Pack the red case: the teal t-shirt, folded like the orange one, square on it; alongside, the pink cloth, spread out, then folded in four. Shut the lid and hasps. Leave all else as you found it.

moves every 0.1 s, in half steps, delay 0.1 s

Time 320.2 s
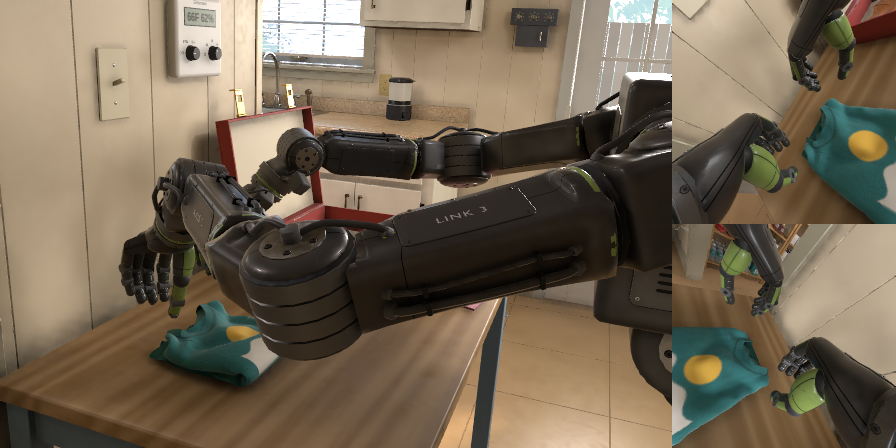C516 R456583496490600502404491474031t515524625i521570625m504571625r488571621l472573609e555542528 L442583461492599506560509420032t515476624i521430625m504430625r487429622l473427609e495541370

hold
hold
R505496496496504498500t500498500i500502500m500501500r500501500l500501500 L506498501502498499500t500502500i500499500m500499500r500499500l500499500
R505498496493508497500t500497500i500504500m500503500r500503500l500503500 L506498501502494496500t500504500i500497500m500497500r500497500l500497500
R504500495492510496500 L507502503501492492500
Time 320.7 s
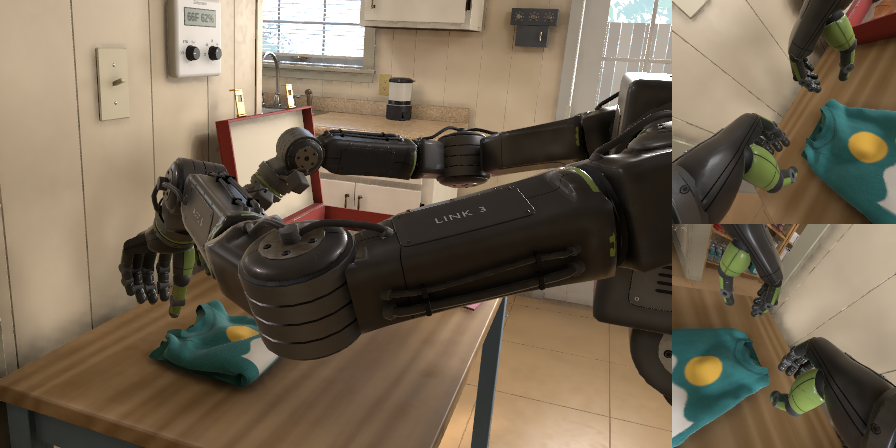C516 R456583495492600500403492477033t515523624i521571625m504571625r488571621l472573609e555541528 L442583461493600506561509421033t515477624i521429625m504429625r487428622l473427609e495541370

R504504495489514495500t501496500i500504500m500504500r500504500l500504500 L506504505503490488500t500504500i500496500m500496500r500496500l500496500
R502506496488516494500r500503500 L506508505505488486500t500503500
R501510494487516492500t500495500i500504500m500504500r500505500l500505500e494500492 L506510505505488486500t500505500i500495500m500495500r500495500l500495500
R501512492485518493500t500496500m500503500 L506512508505488486500e501502514
R501514492486518495500t500495500i500504500m500504500r500504500l500504500 L506514508505488486500t500504500i500496500m500496500r500496500l500496500
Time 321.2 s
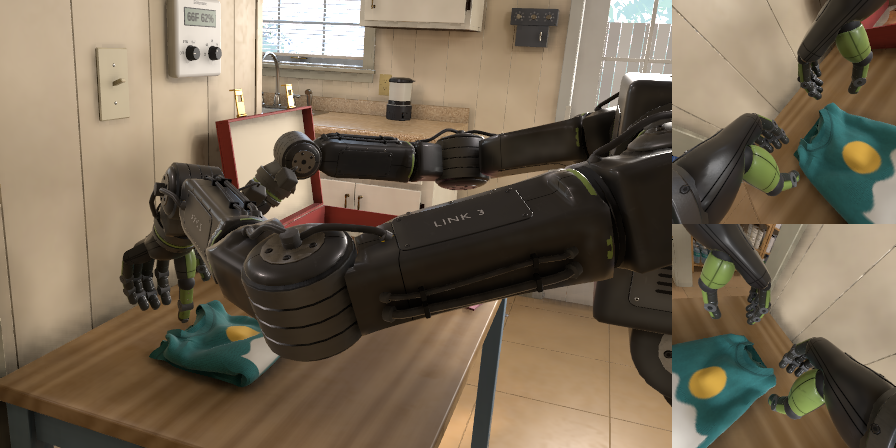C516 R456586494497599490401496491044t515517624i521577625m504577626r487578622l472580610e554542527 L444586463504599509569504428045t515483624i521423625m504423625r487422622l473420609e495543372

R500516493487518492500 L505516506505488486500
R500520493487516492500t500497500i500503500m500503500r500503500l500503500 L505522506505488486500t500503500i500497500m500497500r500497500l500497500
R498522494488514494500i500502500 L505524506503488488500
R498524494490514493500t500498500i500502500m500502500r500502500l500502500 L505524506502490489500t500503500i500498500m500498500l500498500
R501522494491512494500 L504522505503492490500
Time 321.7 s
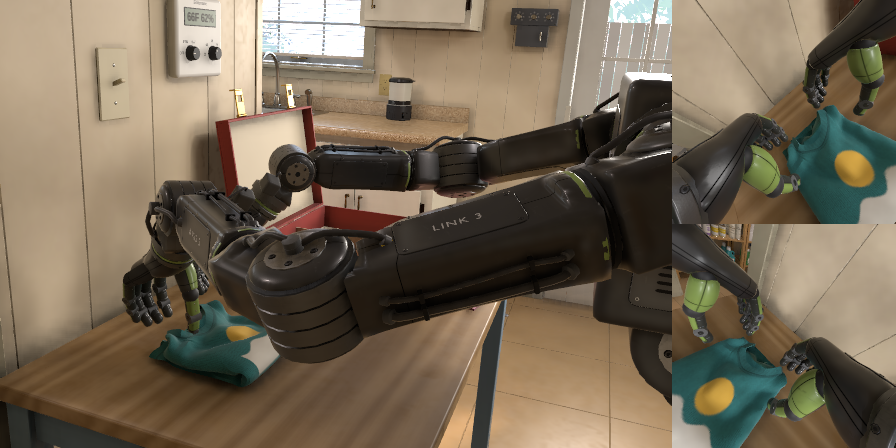C516 R455592491501598478400502507053t515513625i521581625m504581626r487582622l472584610e553545524 L445592465515598514577497436054t515487624i521419625m504419625r487418622l473416609e496545376

R502518496493510497500i500501500 L502518503503492493500t500501500
R502510496496506498500 L503510500
hold
L504498499500500500500
R503496500
hold
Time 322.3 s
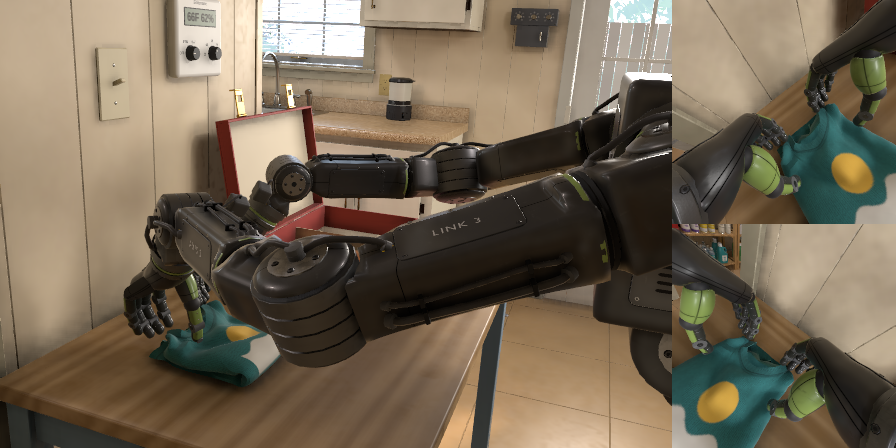C516 R455595490503596474401506512055t515512625i521582625m504582626r487582621l472585610e553547522 L445596466519597516579494439056t515489624i521418625m504418625r487418622l473415609e496547378

hold
R502508499 L502506499
R500518497501498502500 L502516499
R502522496 L502520499502500499500
R502520499 L502518499
R502512499 L503510498
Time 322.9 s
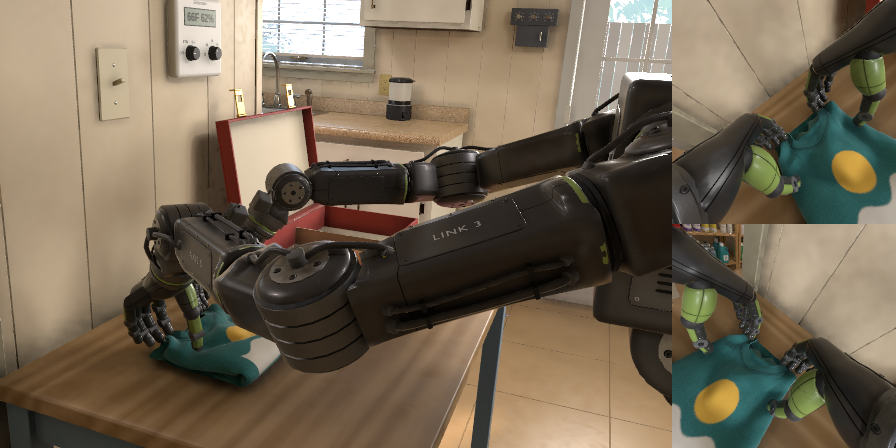C516 R455599490502597474401505511055t515512625i521582625m504582626r487582621l472585610e553549521 L445599466520597517579494439056t515489624i521418625m504418625r487418622l473415609e497548378

L504502499
hold
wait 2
R503500500 L503500500
R503504500 L503506500
R504508499 L502508499
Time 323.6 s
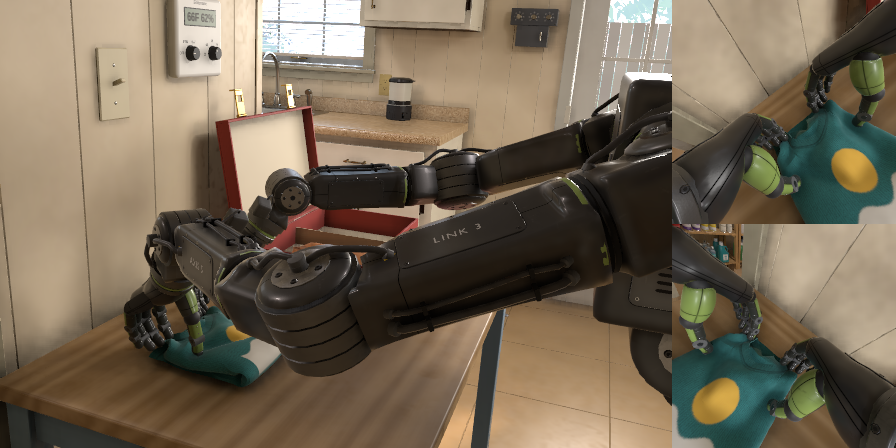C516 R455601490502597474401505512055t515512625i521582625m504582626r487582621l472585610e553549520 L445601466520597517579494439056t515489624i521418625m504418625r487418622l473415609e497549378

R503508498 L502508499
R503508498 L503508500
R504508499 L503510500
R503510500 L502510499498502501500
R503510500 L503510498
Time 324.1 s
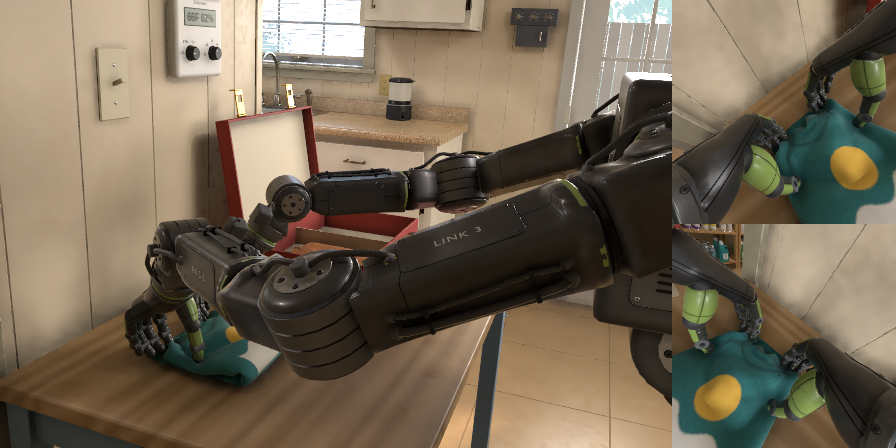C516 R455604490502597474401505512055t515512625i521582625m504582626r487582621l472585610e553551520 L445604466520597517579494439056t515489624i521418625m504418625r487418622l473415609e498551379

R503498500 L502498499500500500500r500499500
R503496500m500501500
L502498499
Li499499500
hold
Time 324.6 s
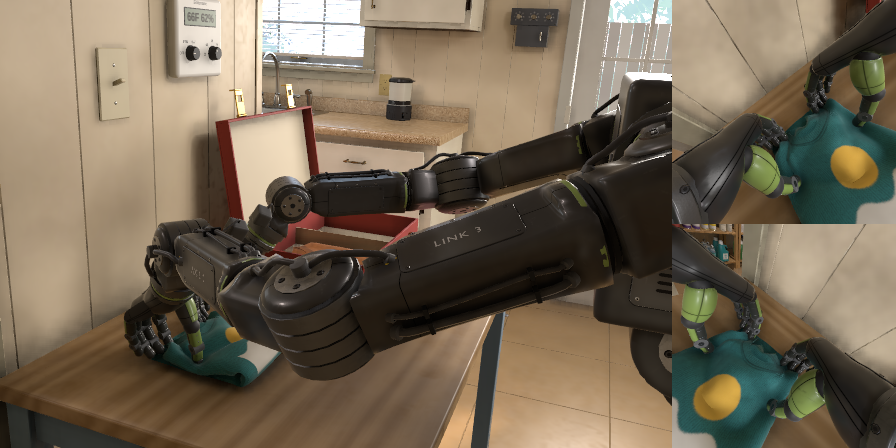C516 R455604490502597474401505512055t515511625i521582625m504582625r487582621l472585610e553551519 L445604466519597517579495439056t515489624i521418625m504418625r487418622l473415609e498551379

hold
hold
R503500498501502502500 L504500499502500503500
R503502498502502506500 L504502499504498505500
L504504499504498505500
R503502498 L504504499
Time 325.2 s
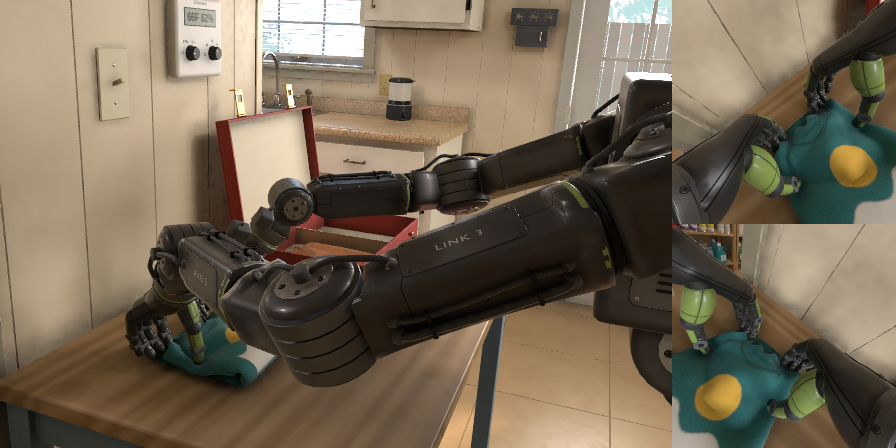C516 R455604490499597475401503513056t515511625i521582625m504582625r487582621l472585610e554551520 L445604466517597519580498440056t515489624i520417625m504418625r487417622l473415609e498551378

Rm500501501 L503504500i501500501
R502504499
L503506500
R503504498500500500500t499502500i500498500m500499501r500498500l501498500 Lt500498500i500503500m500502500r500502500l500502500
Rt500507500i500496500m500498500r500494500l501493500 Lt500492500r500505500l500505500
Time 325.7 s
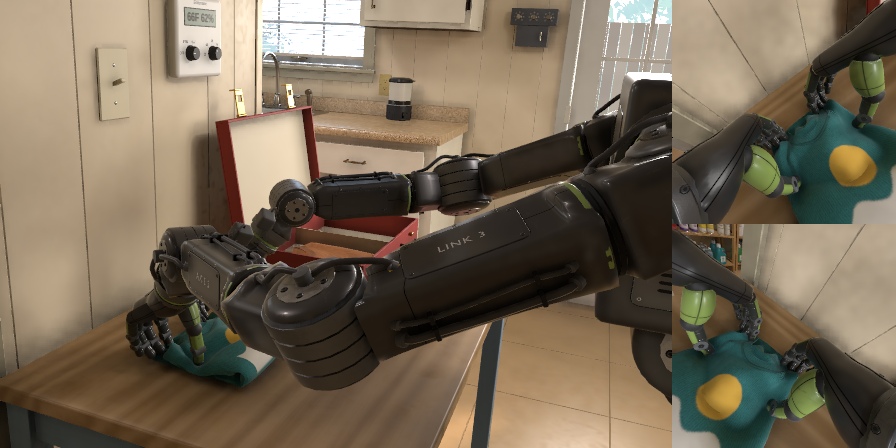C516 R455604490499597475401502513056t515511625i521582625m504582625r487582621l472585610e554552520 L445604466516597519580499440056t515489624i521418626m504418625r487418622l473415609e498552377

R502506499t501516498i500492499m500496499 Lt501483499i500507499m500504500l500505500
Rt501520497i500490499m500494499r500495500l500495500 Lt501477496i499510498m500506499r500505500l500504500
Rt501514498m500494500r500495500l500496500 Lt501483497m500506499r500505500l500504500
R504504499t500505499m500494500r500494500l500495500 Lt500493499i500506500m500506500r500507500l500507500
Rt499499500i500498500m500495500r500493500l500494500 L504504499499500498500t499501501r500507500l500507500
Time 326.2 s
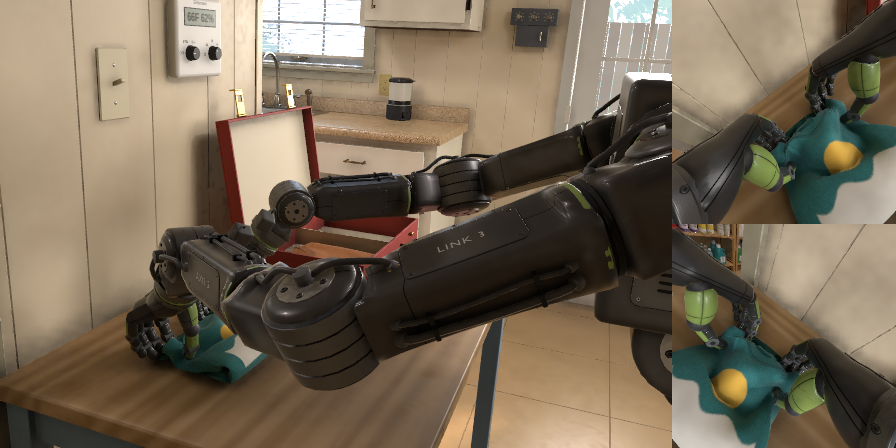C516 R454605490498597475401502513029t516529623i521571625m504576624r487574622l473576610e554552520 L445605466516597519580499440027t516468622i520428624m504425624r488424622l473423610e498552378

R504506499t499497501l500495500 L506506498t499504502i500501501m500503501r500506500l500506500
Rt499497501r500497500 Lt499503501i500501500m500503500r500505500l500504500
Rt499497501i500501500m500499501r500501500l500500499 L504506499t499504501i500500499m500501500r500502500l500501500
R506506498t499494501i500503501m500501501r500504500l500504500 L504506499t499508501i500498500m500498500r500497500l500496500
Rt499492501i500505501m500502501r500507500l500507500 Lt499511501i500496500m500496500r500493500l500492500
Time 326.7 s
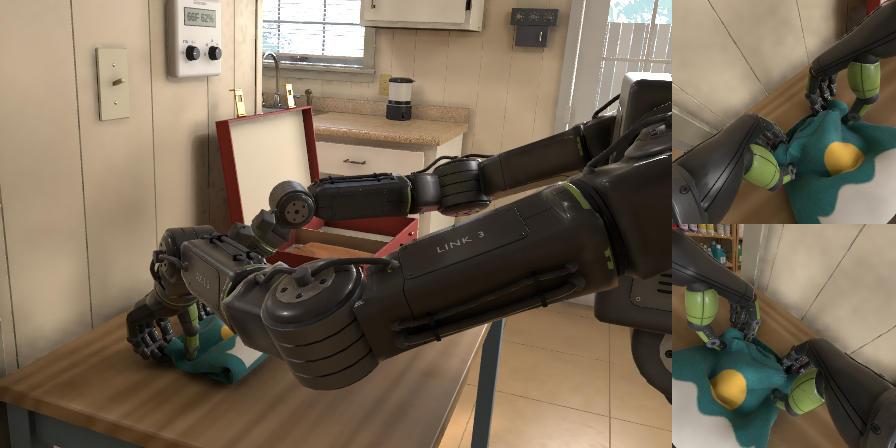C516 R454605490498597475401501513031t516526623i521571625m504573624r487569622l473571609e554552520 L445605466516597519580499440027t516471623i521429625m504428624r488432621l473430610e498552378

Rt499492501m500502501r500506500l500506500 Lt499511501i500496501m500496501r500492500
Rt500494501i500503500m500502501l500504500 Lt499510501i500496500m500496501r499493500
Rt500495500 Lt499508501r499495500
Rt499496500m500502501 Lt499507501i500497500m500497501
Rt499499500i500498500m499500501r500499500l500498500 Lt499502500i500501500m500500501r500501501l500502500
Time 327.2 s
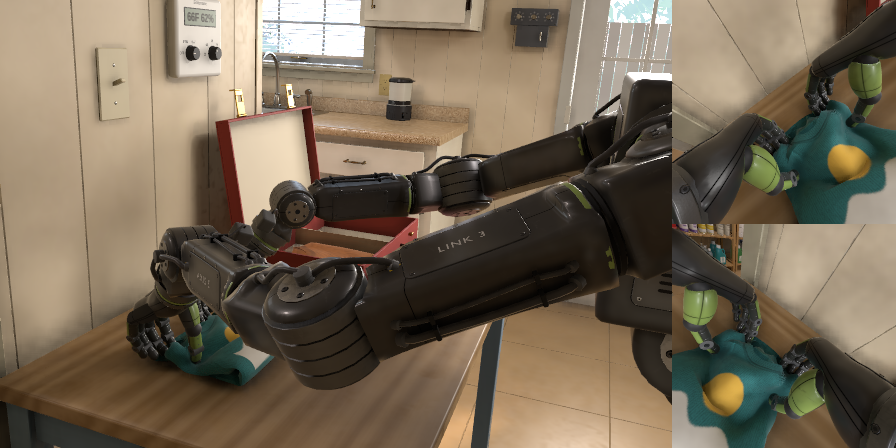C516 R455605490498597475401501513042t516518624i521576625m504575625r487576622l473578609e554552520 L445605466516597519580498440042t516482624i521424625m504425625r487423621l473422610e498552378

Rt500506500i500497500r500495500l500494500 Lt500493499i500502500r500506501l500505500
Rt500514498i500493499m500498500 Lt500484497i500507499m500502499
Rt501521495i499491498m500496499r500496500l500496500 Lt501477495i500510498m500504499r500505500
Rt501518496i499491498m500495499r500497500l500497500 Lt501480495i500510498m500505499r500503500l500502500
Rt500510498m500495500r500497500l500497500 Lt501488497i500508499m500505500r500505500l500503500
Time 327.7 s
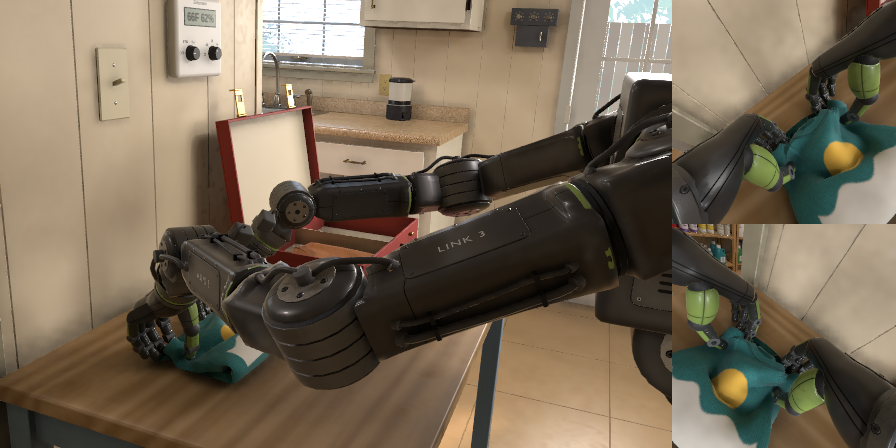C516 R455605489498597475401502513022t516533622i521568624m504572624r487570621l472572609e554552520 L445605466516597519580499440021t516466621i521432624m504428624r487428622l473427610e498552378

Rr500497500l500497500 Lt500495500m500505500r500506500l500504500
Ri500496500m500496501r500497500l500497500 Lt500499501r500506500l500504500
R504506499t500504499m500496500r500497500l500497500 Li500503500m500503500r500505500l500504500
Rt500508498i500494499m500495500r500497500l500497500 L504506499t499500500m500503500r500504500l500504500
Rt500509497i500494498m500495499r500497500l500497500 Li500503500r500503500
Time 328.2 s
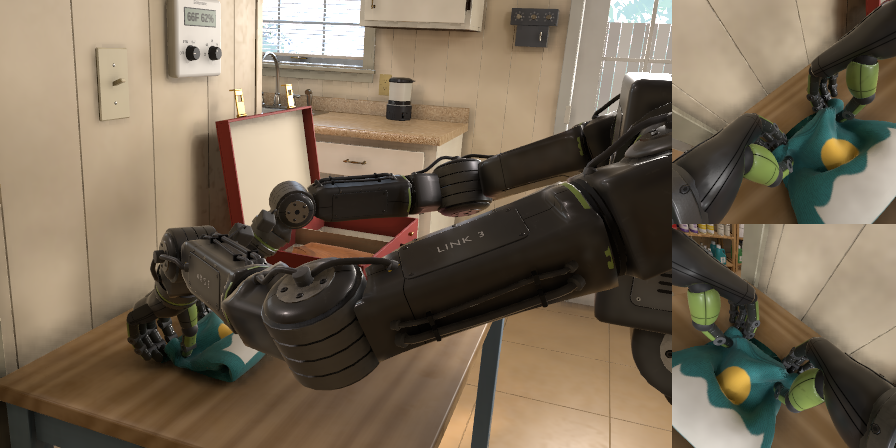C516 R454605489498597475401501513015t516536622i520564624m504569624r487566622l472568609e554552520 L445605466516597519580499440011t516461621i521436624m504433624r488435621l473433610e498552378

Rt501512496i500492498m500494499 Lt500494499i500506499m500504500r500502500l500503500
Rt501512496i500492498r500498500l500498500 Lt501493498i500507498m500504499r500502500
Rm500495499 L506508498t501489496i500509498m500505499l500502500
Rt500512496i500491498m500495499r500498500l500498500 Lt501488496m500505499r500502500l500502500
L503506498i499509498
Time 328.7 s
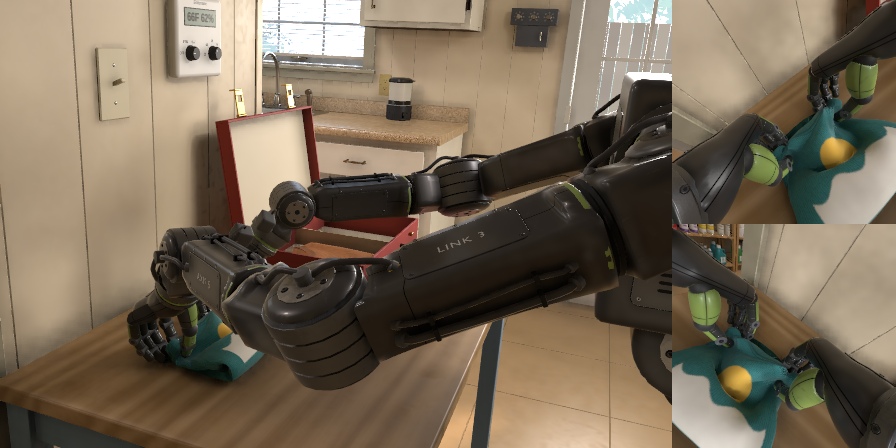C516 R455605489498597475401502513010t517539621i521563624m504566624r487563622l472564609e554552520 L445605466516597519580499440007t516459621i521438624m504436624r488438621l473437610e499552378

Rm500494499r500498500 Lm500505499r500502501l500502500
Rt501512495i499490497r500498500l500499500 Lt501488496i499510497
Rt501513495m500494499l500499500 L504508499t501488495i500511497m500506499r500502500l500502500
R504508499 Lt501487495
Ri500490497r500499500l500499500 Lr500502500
R504506499m500494499 L505506496i499511496m500506498l500501500
Lt501486494
Rr500499500 L503508498
Rt501514495i500489497l501499500
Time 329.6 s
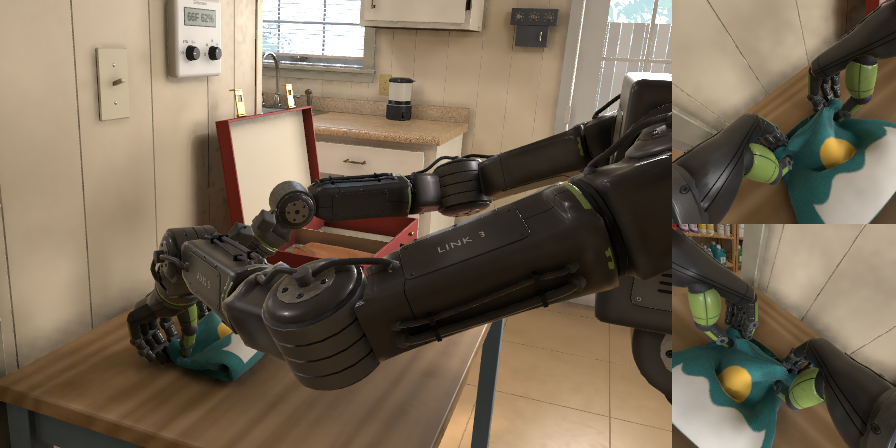C516 R454605489498597475401501513009t517539622i521562625m504564625r487560622l472562609e554552520 L445605466516597519580499440005t516458622i521438625m504438625r488443622l473441610e499552378

hold
Rr500499500
Rt500515494m500493498r500498500l500499500
Ri499489496
hold
Rm501494498
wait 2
R504500499 L503502498
R506494501 L505494496
R506486501 L505486496l500501500
R506478501 L502480496i499512496r500501500
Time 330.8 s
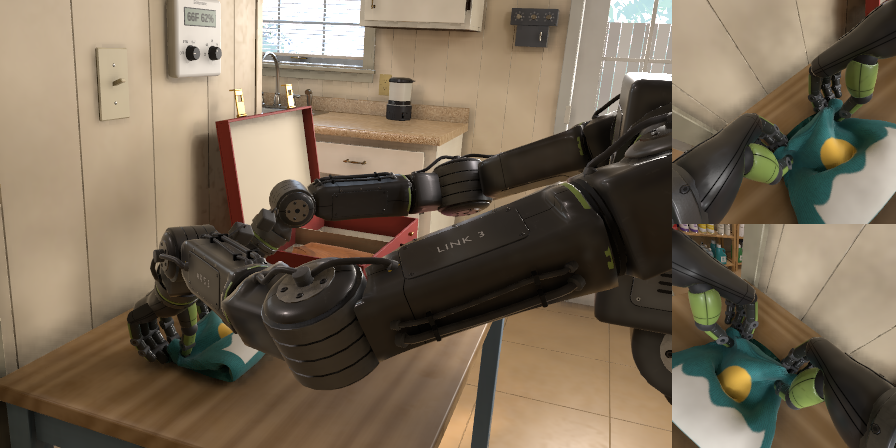C516 R455604489499597475401502513008t517540622i521562625m504563625r487558622l473560609e554552520 L446604466517597519580498440005t516458622i521438625m504438625r488443622l473441610e498552377

R506472501i499489496l500499500 L505472496t500493498i500508498m500504499
R506470501501500502500 L506470495501502502500t500498500i500505499m500502500
R507468500502496503500 L506470495501504504500
R509468499504494505500 L506470495500506507500t500496499i500506499m500503499r500501500l500501500
R510470497505494506500 L509470496500506507500t500495498
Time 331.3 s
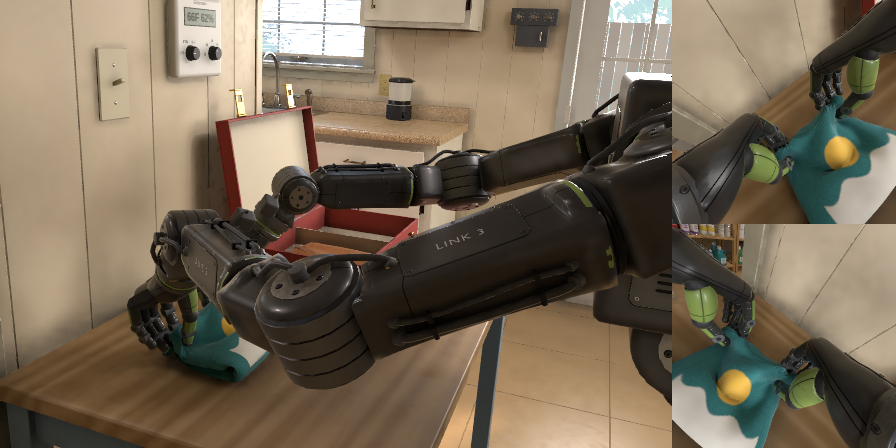C516 R456598490498597476401501511007t517540622i521562625m504562624r487558622l473559609e555550523 L446598465515597519579499438007t516461623i521439625m504439625r488444622l473442610e498550375

R512472496505494506500 L509472496500506507500t500494498m500503499
R512474496504494505500 L509474496500506507500l500501500
R510476497504496505500 L509476496502504506500
R510480497504496505500 L509480496501504504500r500501500
R508484497 L509484496500504503500
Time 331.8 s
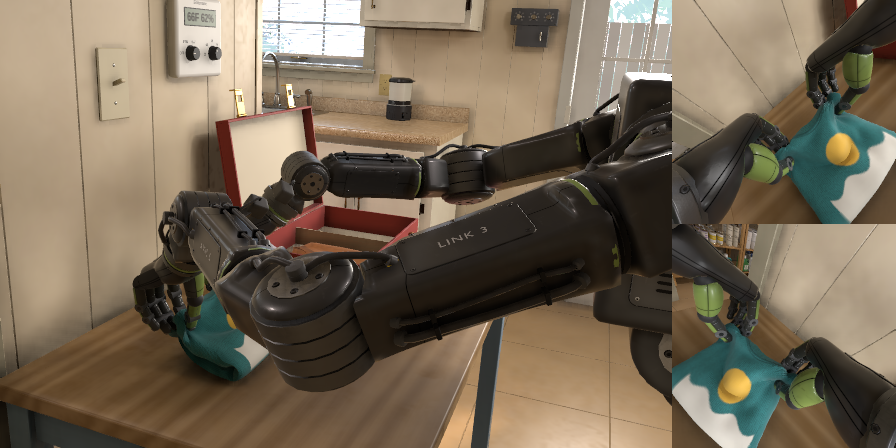C516 R458591489494598480400495506007t517540622i521562625m504562624r487558622l473559609e557548527 L448591464510598519576505435006t516461623i521440625m504440625r488444622l473443610e497548370

R504490499500498503500
hold
hold
hold
hold
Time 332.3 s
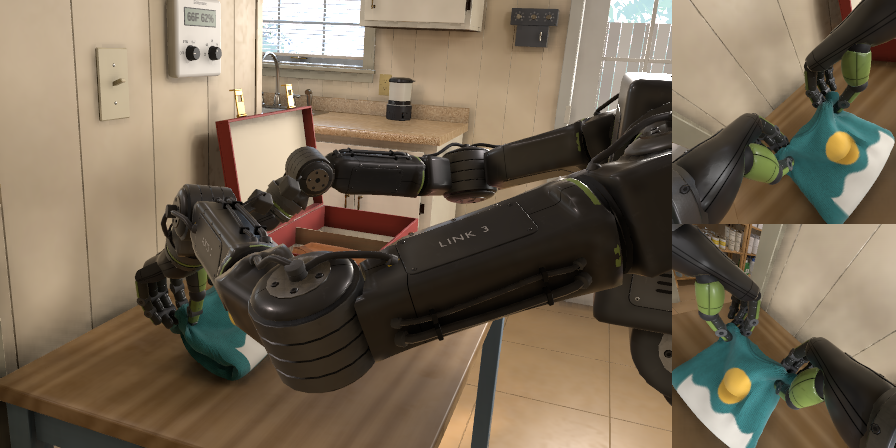C516 R459589489493598480400493505007t517540622i521562625m504562624r487558622l473559609e558548528 L449590464509598519574506433006t516461623i521440626m504440625r488445622l473443610e497548369

Li499506498
hold
R508492497 L506492498
R511486495 L512486496
R515480494 L515480494501500502500
R518478494 L518478494
R520476493 L520476493
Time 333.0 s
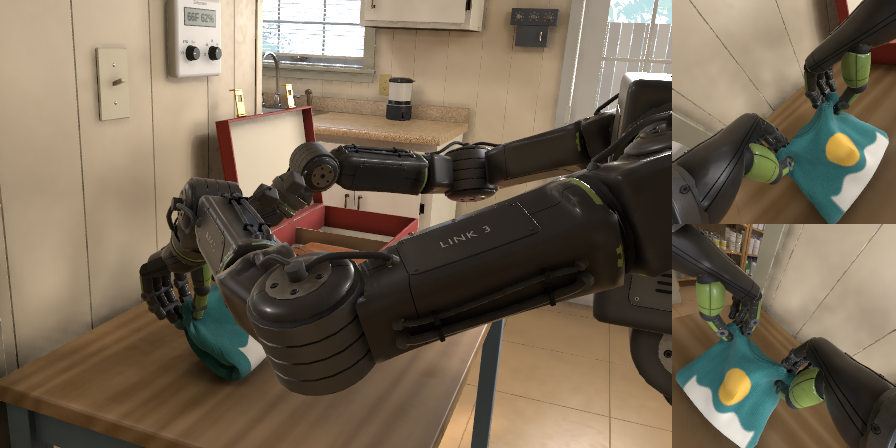C516 R461587488492598480400493505007t517540622i521562625m504562624r487558622l473559609e559548529 L451587463508598519574507433006t516461623i521440625m504440625r488445622l473443610e497547368

R519474492 L520474493
R519474492e503486510 L520474493
R520476493 L520476493e497488490
R518480494 L518480494501500502500
R513482493500498500500 L514482495
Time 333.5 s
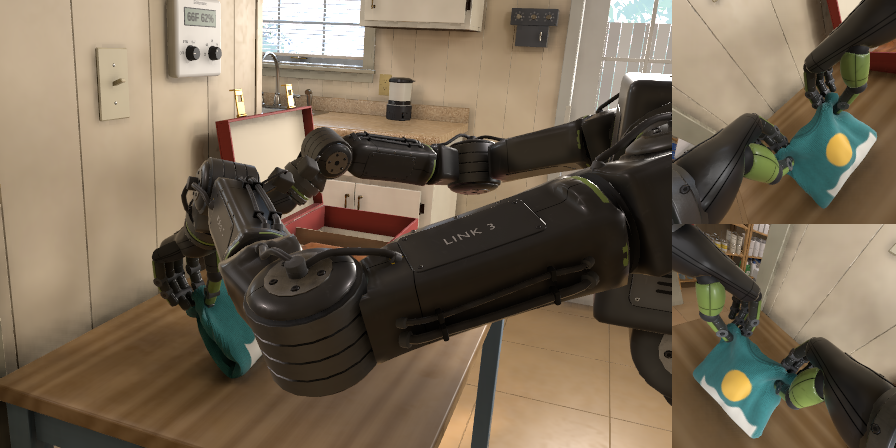C516 R466581486492598481400493505007t517540622i521562625m504562624r487558622l473559609e561545532 L455581461508598519574507433006t516461623i521440625m504440625r488445622l473443610e497545364

R508488497 L508490497
R504494499
L503498500
hold
hold
hold
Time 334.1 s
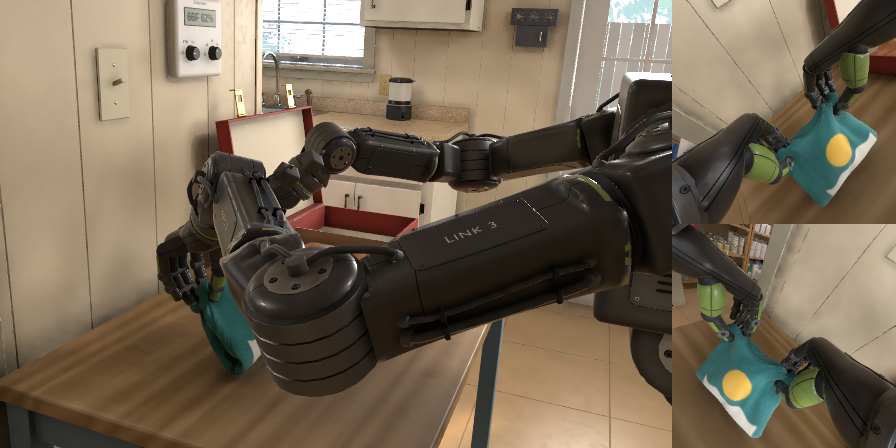C516 R467579485493598481400493504007t517540622i521562625m504562624r487558622l473559609e561544533 L457579461507598519574508433006t516461623i521440625m504440625r488445622l473443610e497545363

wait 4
L502496499
R504490499501500502500 L503488498
R508480497 L508480497
R509470496 L510472497
R509466496 L510468497
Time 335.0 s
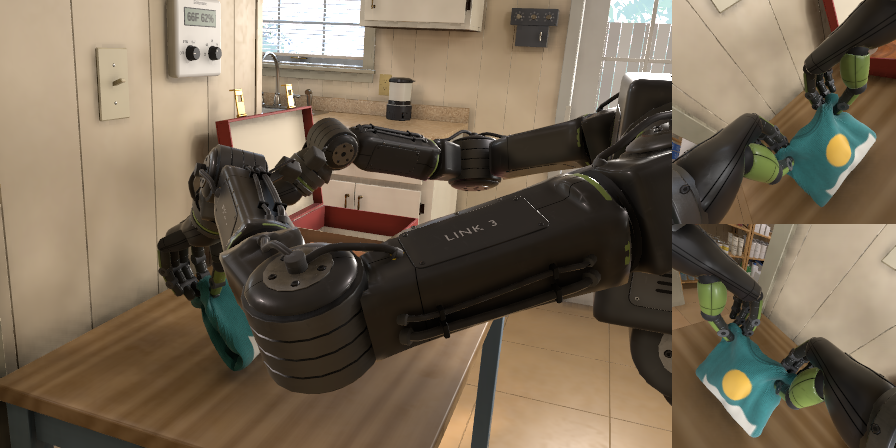C516 R467577485492598481400493504007t517540622i521562625m504562624r487558622l473559609e562544533 L457577460507598520574508433006t516461623i521440625m504440625r488445622l473443610e496544362

R510464497500502500500 L509464496
R511462495 L509460496499500498500
R509458496 L509458496
R509456496 L510458497
R509458496 L509456499
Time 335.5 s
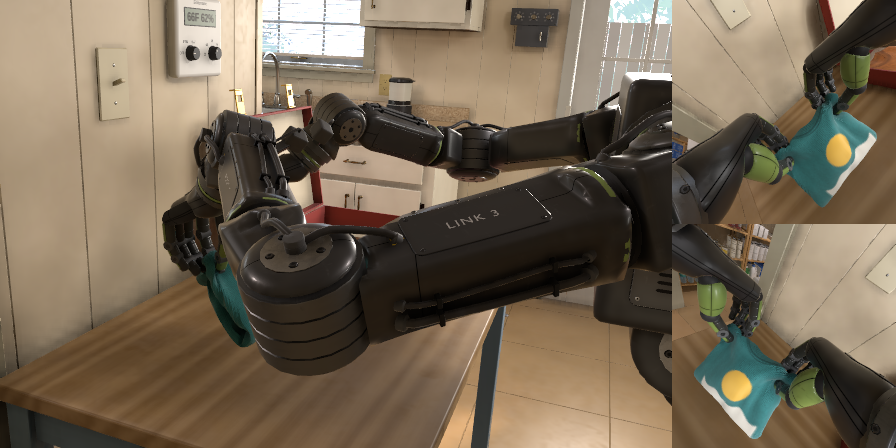C516 R469567484492598481400493505007t517540622i521562625m504562624r487558622l473559609e561540534 L459567459508598519574507433006t516461623i521440625m504440625r488445622l473443610e495540362

R510460497 L509458499
R508462497 L508460497
R506464498 L508466497
R506470498 L506472498
R506476498 L504476499
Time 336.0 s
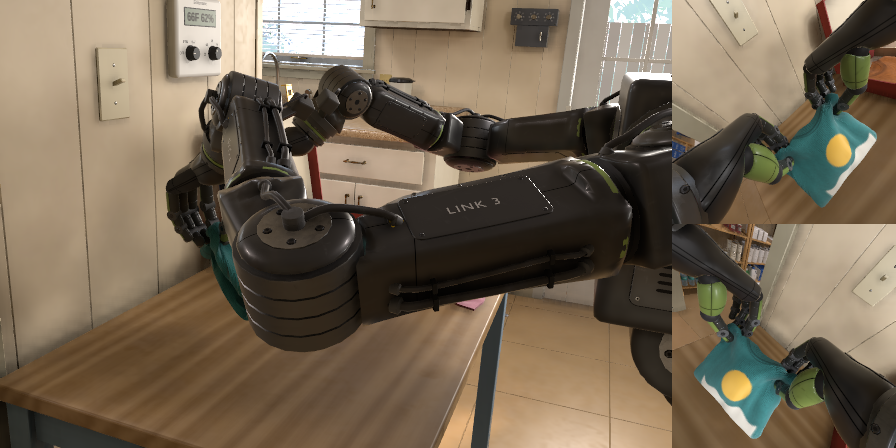C516 R471557484492598481400493505007t517540622i521562625m504562624r487558622l473559609e560535535 L461557459508598519574507433006t516461623i521440625m504440625r488445622l473443610e494535362

R503486498
L502494499
hold
R503498500
hold
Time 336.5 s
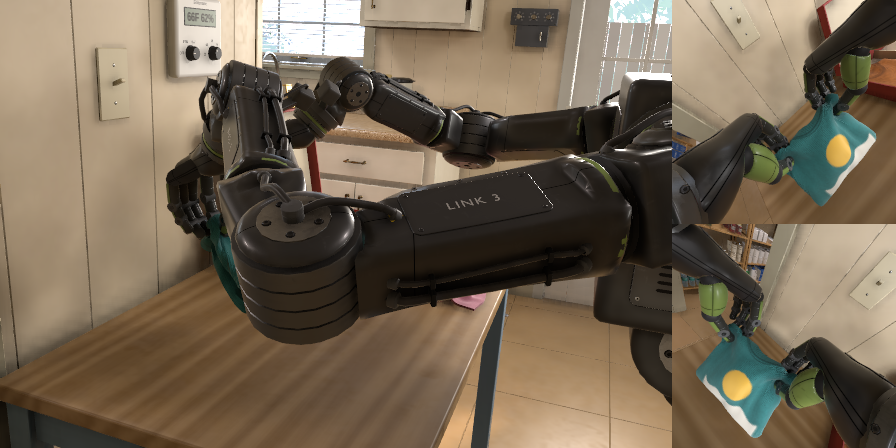C516 R471555483492598481400493505007t517540622i521562625m504562624r487558622l473559609e559534535 L461555459508598519574507433006t516461623i521440625m504440625r488445622l473443610e494534362

hold
hold
hold
hold
B500499500
B500494500
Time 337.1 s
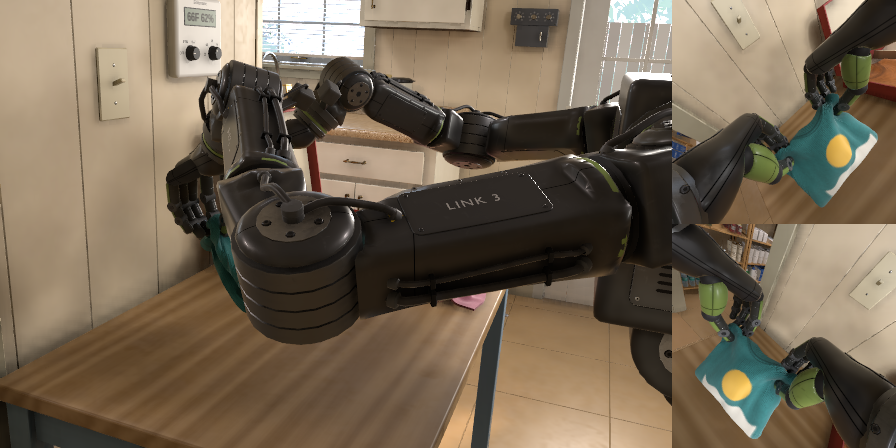C516 R471555483492598481400493505007t517540622i521562625m504562624r487558622l473559609e560534535 L461555459508598519574507433006t516461623i521440625m504440625r488445622l473443610e494534362

B501487500
B501478500
B501469499
B501461499
L506496505 B502455499
